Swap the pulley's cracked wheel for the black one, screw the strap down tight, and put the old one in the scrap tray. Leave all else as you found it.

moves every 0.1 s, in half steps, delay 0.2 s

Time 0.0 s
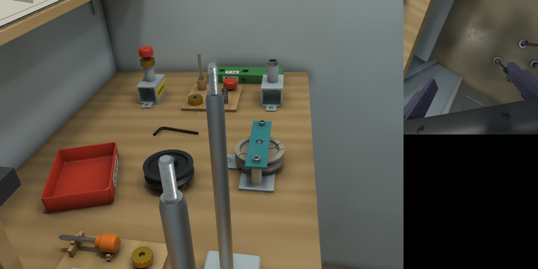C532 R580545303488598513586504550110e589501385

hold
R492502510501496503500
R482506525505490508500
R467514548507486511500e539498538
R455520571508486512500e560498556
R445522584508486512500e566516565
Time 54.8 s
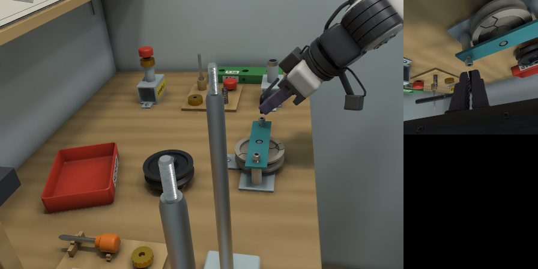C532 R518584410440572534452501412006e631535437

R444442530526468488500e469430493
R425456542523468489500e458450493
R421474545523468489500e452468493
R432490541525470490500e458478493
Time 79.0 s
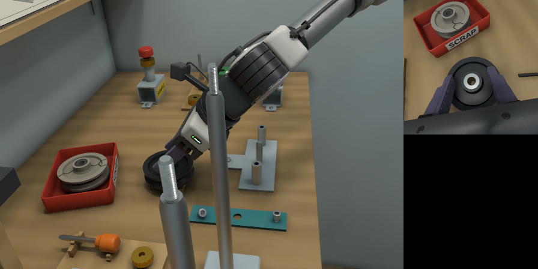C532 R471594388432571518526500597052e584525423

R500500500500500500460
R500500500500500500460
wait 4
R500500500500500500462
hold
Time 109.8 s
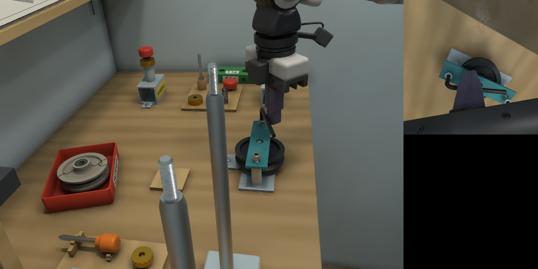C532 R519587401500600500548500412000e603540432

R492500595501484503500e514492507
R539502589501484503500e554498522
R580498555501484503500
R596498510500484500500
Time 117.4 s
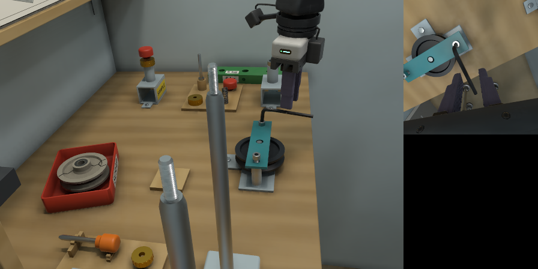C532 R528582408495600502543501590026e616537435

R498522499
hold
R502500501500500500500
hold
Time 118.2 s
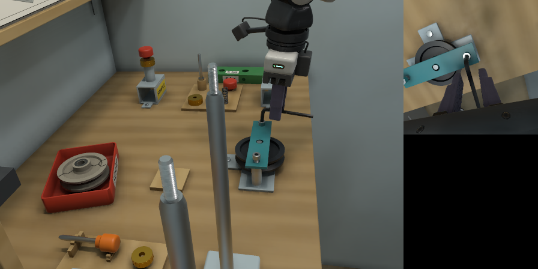C532 R524587408492600503534500594026e614539435

hold
hold
hold
hold
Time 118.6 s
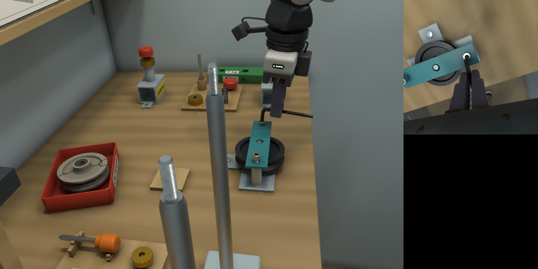C532 R524586408492600503534500594005e614539435

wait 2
R501494498
R501488498e500484500
R503480499e502482501
R503472499499506502500
R502484501497542503500
R497494501493580502500
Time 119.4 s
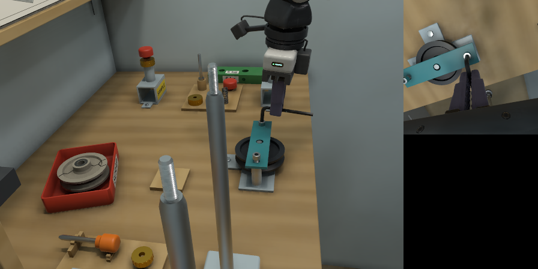C532 R524585408492600503534500594005e614537435

R498500499491600501500e498506499
R501500498490604503500
R500500500490606503500e500504500
R500500500490606503500
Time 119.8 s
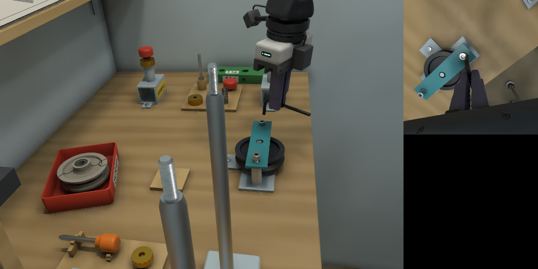C532 R524583408492600503572504569005e613537435

R500498500491604501500
R500498500491604501500e498506499
R500502500490606503500
R500502500490606503500e498504499
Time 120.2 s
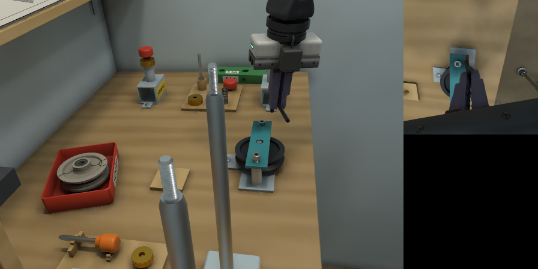C532 R524582408492600503600508501005e613539435

R500500500490606503500
R500498500490606503500
R500500500490606503500
R500500500491604501500e496506499
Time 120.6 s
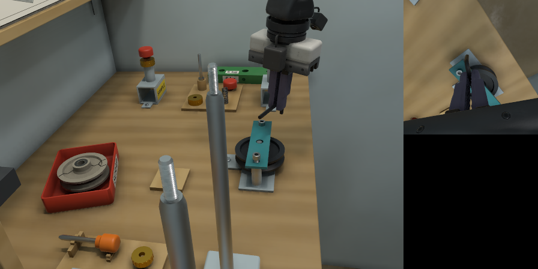C532 R524583408492600503573508432005e613540435

R500500500491604501500
R499498497493600502500
R492492488494580500500e482500496
R479484475494554498500e468474495
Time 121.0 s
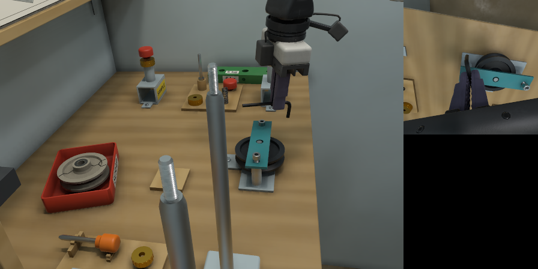C532 R524582408492600503508503400005e613543434

R463478456495540496500e448454489
R449480441496536494500e432456483
R440480431496536494500
R438486430496538494500
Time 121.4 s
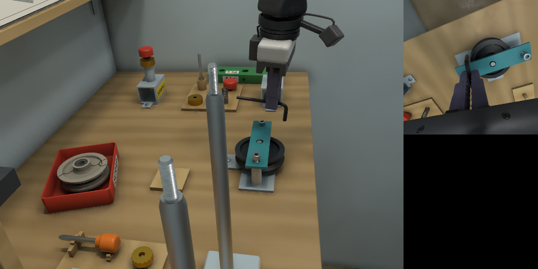C532 R520580403494600502463500407005e606539433

R446488439497538497500
R460502451497534497500
R478508473499522497500
R493510491
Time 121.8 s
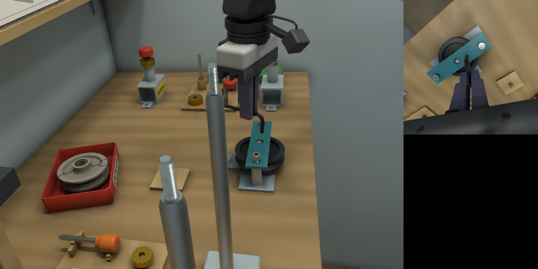C532 R508577389499600501440500420005e589535427

hold
hold
hold
R503510497500496500500
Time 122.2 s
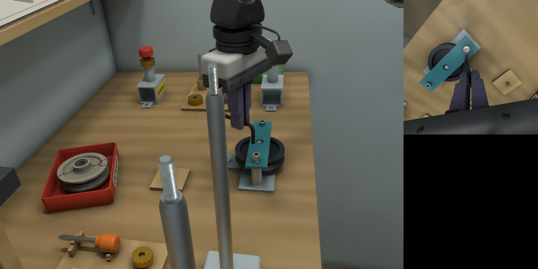C532 R505578386500600500432500426005e586536425

R507520492500492500500
R505522493e502506501
R501518496e502502501
R500512500
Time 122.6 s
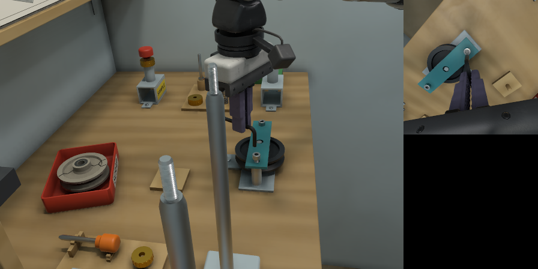C532 R506580385500600500435500424005e586537425

R502506501
hold
hold
R500500500
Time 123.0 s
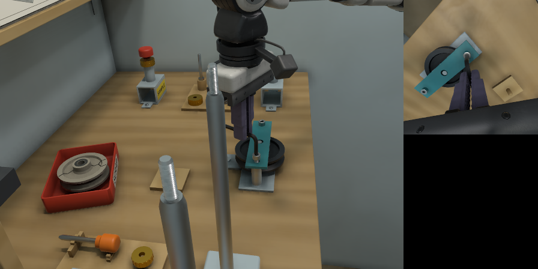C532 R506583385500600500435500424005e586537425

R500504500500498500500
R498504499500492500500
R496502499500488500500
R496502499500488500500
R497502497500492500500
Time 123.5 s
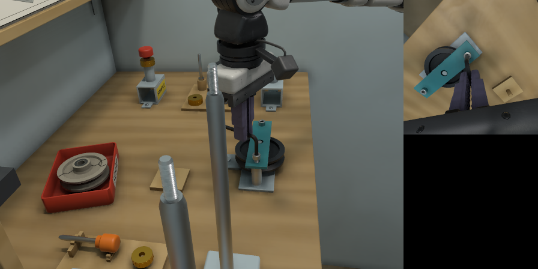C532 R506583385500600500437500422005e586538425

R501502498500504500500
R504502501500518500500
R506502507499526502500
R504502506500524500500
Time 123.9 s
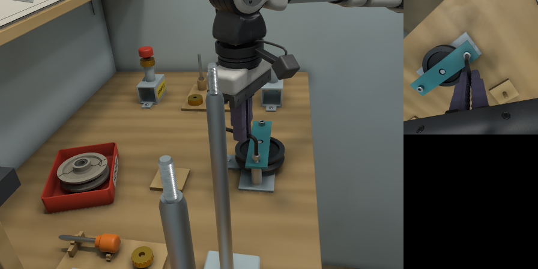C532 R506583385500600500440500420005e586538424

R500502504500512500500
R497504501500498500500
R496504499500488500500
R497506497502482501500
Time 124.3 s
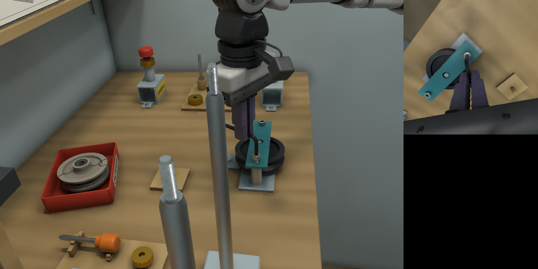C532 R506583385500600500429500429005e587538425

R497506497502486501500
hold
hold
hold
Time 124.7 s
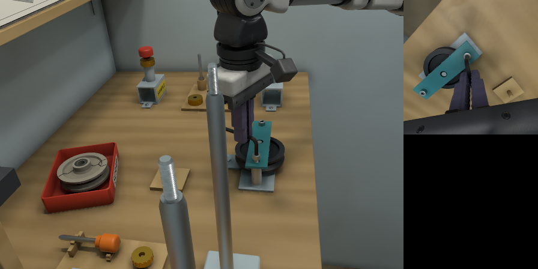C532 R506584385500600500436500423005e586539425

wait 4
R498500499500502500500
R498500499500504500516
hold
hold
hold
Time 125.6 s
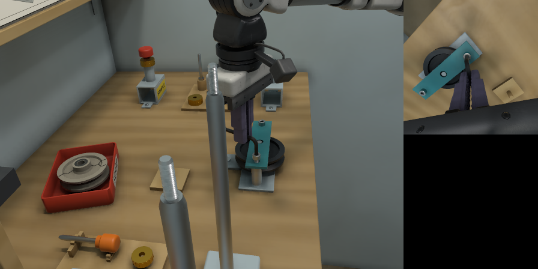C532 R506584385501600500436501423005e586539424

hold
hold
R499498504e500492500
R484486515e494482498
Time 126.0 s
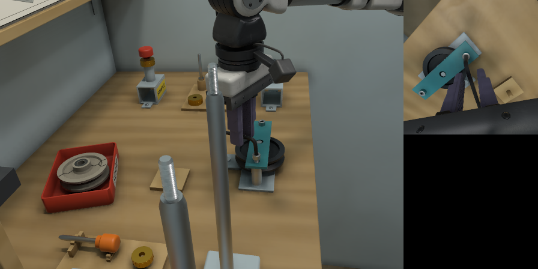C532 R506584385500600500435500424021e586539424

R470474523500500500479
R469478503
R477488476
R485506460
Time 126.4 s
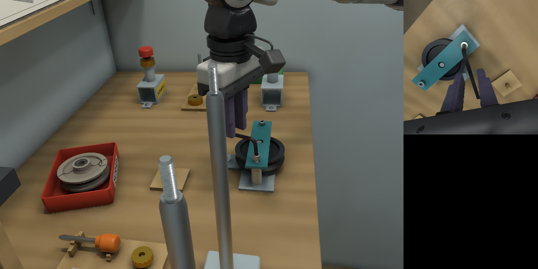C532 R502581388500600500435500424021e584536424

R492520463
R498530482
R503530510
R524518545e540506525
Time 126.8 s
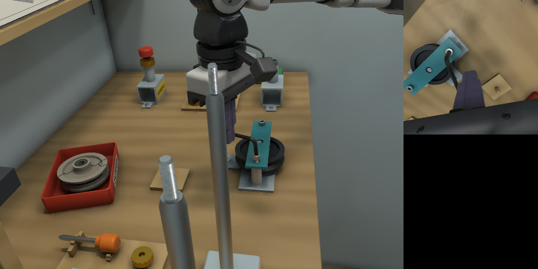C532 R499583381500600500435500424000e579536421

R550506567499498502500e565504539
R579500551e585504546
R594500511
R586502459
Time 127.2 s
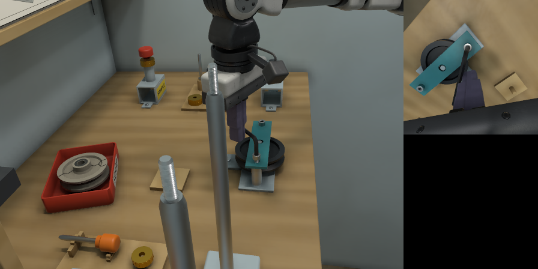C532 R506586390500600500436500423000e586539425

R556500423
R509500405
R464500412e427490467
R425500444
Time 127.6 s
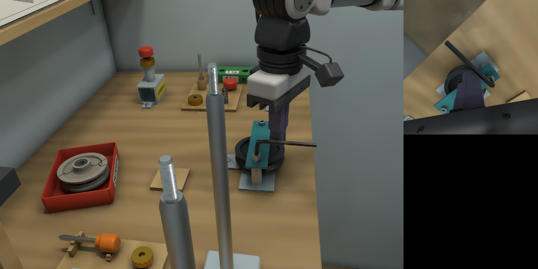C532 R520586383499600500436499423000e597541430

R405502486
R413502538
R440500576
R489500594e529494519
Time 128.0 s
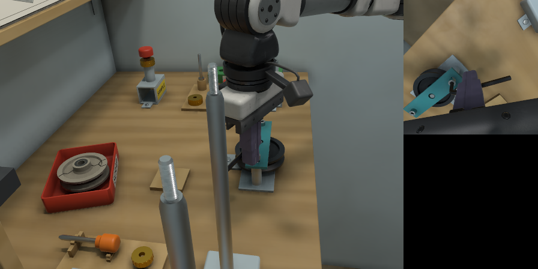C532 R505586372500600500436500423000e582539422

R535500590e561496537
R575500558e581502545
R594500516
R586500464
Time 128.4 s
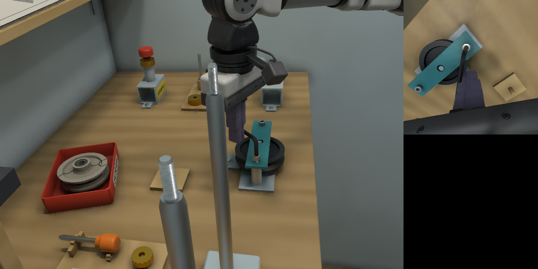C532 R505586390500600500436500423000e586539424

R561500427
R513500407e465500485
R468500409e429494467
R426502441e412492455
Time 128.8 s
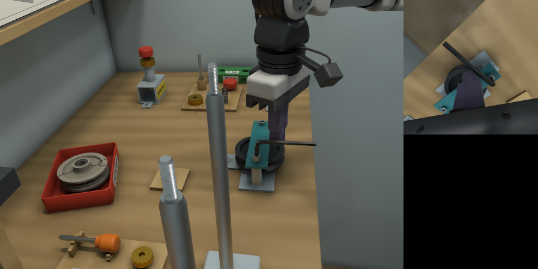C532 R520586381499600500436499423000e597541430

R407502480e426494458
R413502534e455490473
R437500573e489488494
R484500594
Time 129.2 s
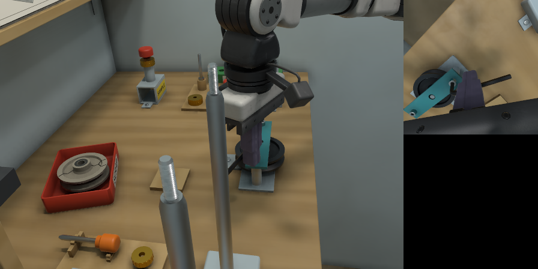C532 R506586372500600500436500423000e582540422

R532500593
R573500561
R593500520
R587500466e555504525
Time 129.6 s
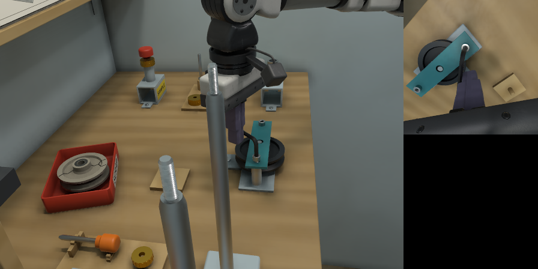C532 R505587390500600500436500423000e585539424

R565500428
R518500406
R472500409
R429502438e417490459
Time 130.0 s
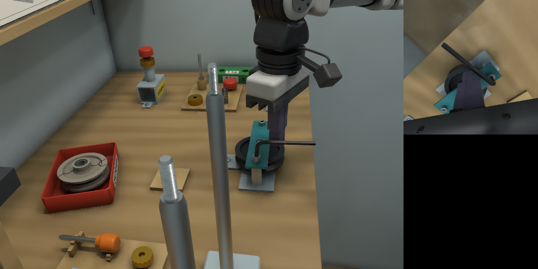C532 R521587382499600500436500423000e597540430

R408502479
R410500531
R434500569
R480500593e522496515
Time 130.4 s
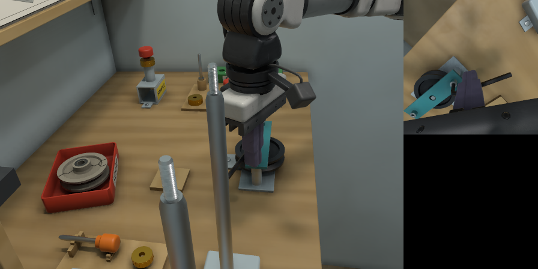C532 R506587372500600500436500423000e582539422

R525500593e557494536
R568500564
R593500524
R589498473
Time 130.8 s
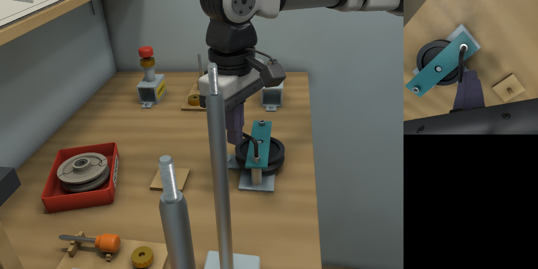C532 R505587389500600500436500423000e585539424

R567500433
R521502408e473498488
R477502406
R433502434
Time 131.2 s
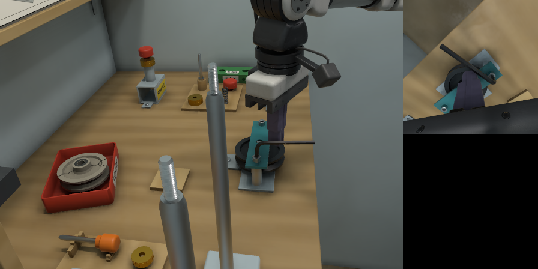C532 R520587382499600500436499423000e597541430

R410502473
R409500526
R429500559e474492484
R459500553e491492495
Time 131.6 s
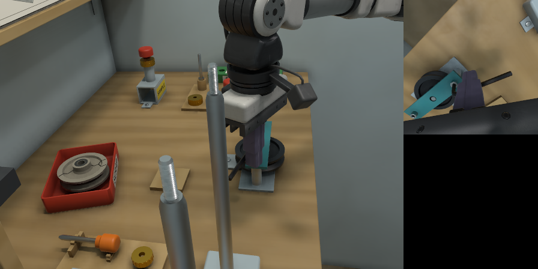C532 R506587372500600500436500423000e583540422

Re498496499
hold
hold
R499498502
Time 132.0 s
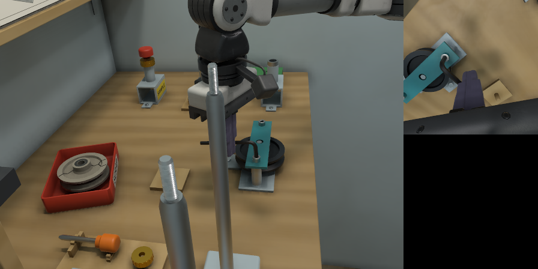C532 R499587380500600500436500423000e579539420

hold
hold
hold
hold
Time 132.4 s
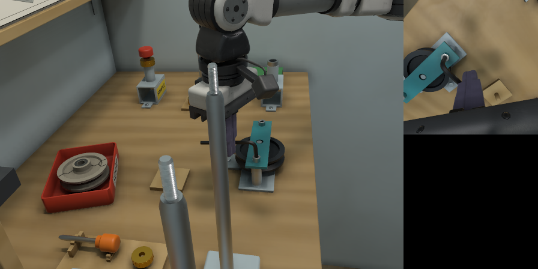C532 R499587380500600500436500423000e580539421

hold
R504500506
R517500540
R538500571e552502532
R567500566e576502543
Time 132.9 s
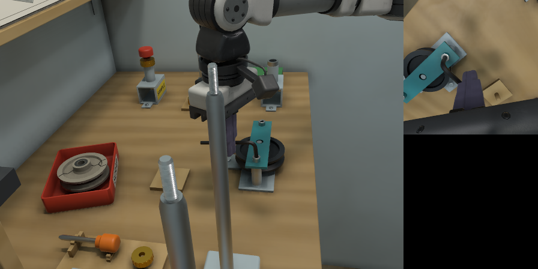C532 R499587380500600500436500423000e580539421

R590500527e581506541
R593502475e560510527
R575500436e528508510
R537502411e487502495
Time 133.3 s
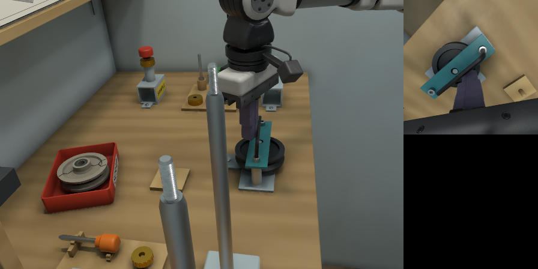C532 R512587391499600500436500423000e594540428

R497500409
R453500419
R422500439
R402502477
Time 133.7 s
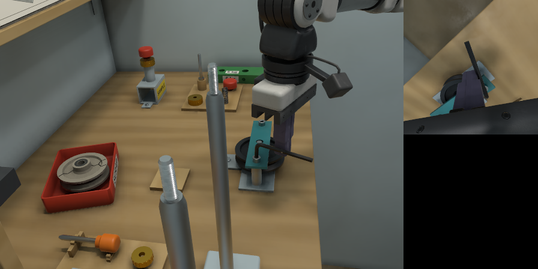C532 R520587376499600500436500423000e593541428

R399500514e440484461
R414500549
R435500572
R462502584
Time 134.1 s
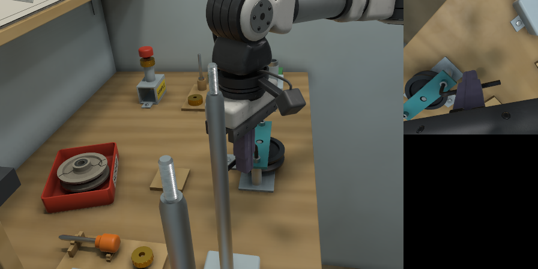C532 R502587370500600500436500423000e578540419

R488500583
R509500574e530496522
R522500561e537494527
R533500549
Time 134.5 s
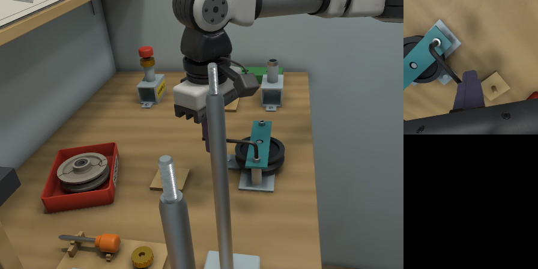C532 R494588385500600499436500423000e577539419

R540502541
R545500534
R548500531
R553500524
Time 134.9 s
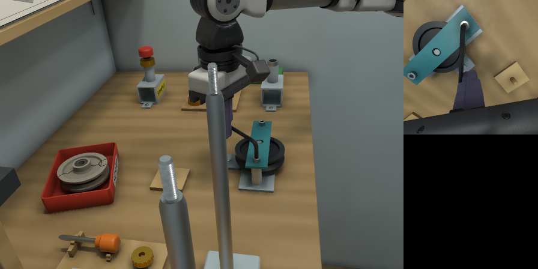C532 R499588394499600499436499423000e585539424

R554500520
R555500512e544498519
R557500508e542494518
R557500502
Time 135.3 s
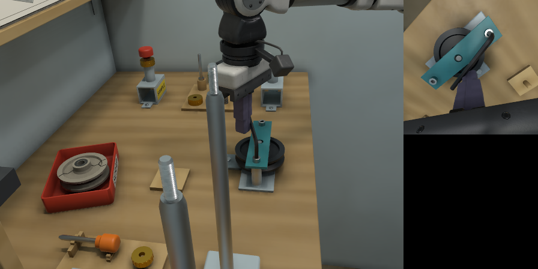C532 R508587397498600499436498423000e594540428

R556500497
R555500490
R551500485
R540500485
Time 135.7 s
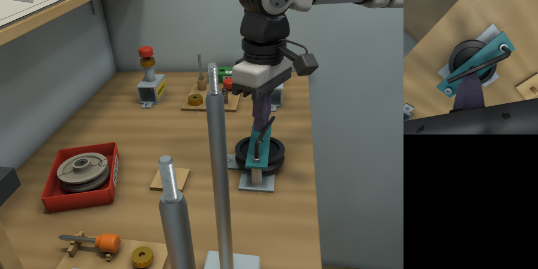C532 R516587396497600499436498423000e601541431

hold
hold
hold
R506502496
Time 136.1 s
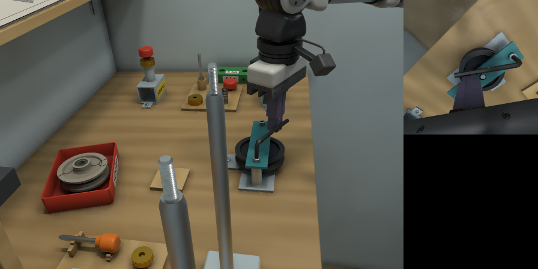C532 R521587396497600501435499424000e604541432

R495502502
R486500508
R479494509
R485482507
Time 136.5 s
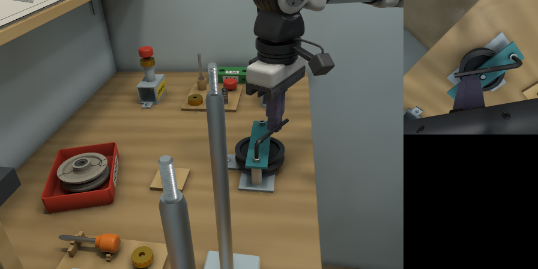C532 R521587396499600500436500423000e603541432

R494470500502500501524
R499468487508500512500e505478504
R496472475518498521500e511476504
R495482466522498527500e509484503
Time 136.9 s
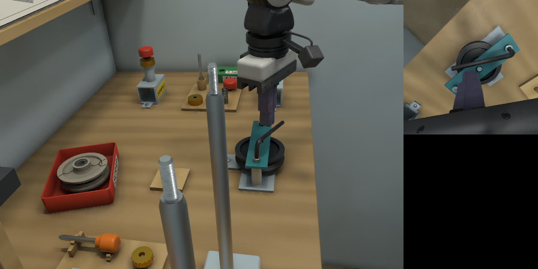C532 R518584397499600500436500423000e601539431

R495488462521498529500e508488503
R498500461522498527500e500492500
R496496460522498527500
R496500458522498527500
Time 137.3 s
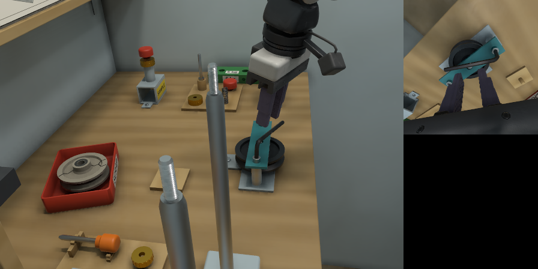C532 R517580391482597514437499422024e602536432

R496504460522498527500
R497512463522498527500
R495518466522498527500
R495524479522498527500
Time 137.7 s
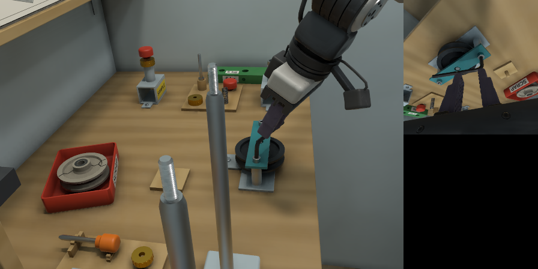C532 R516580383464589529438500422024e600534431

R495524490521498525500e485498494
R499516497513498516500
hold
R500500500501500503500
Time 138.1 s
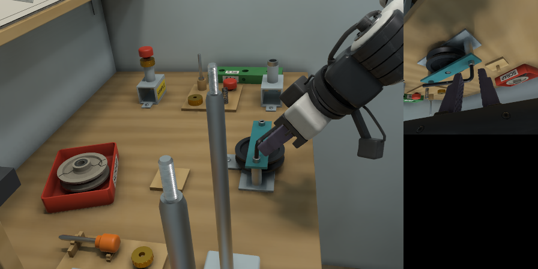C532 R515584378448575541439500421024e596535430

R500500500
hold
hold
hold
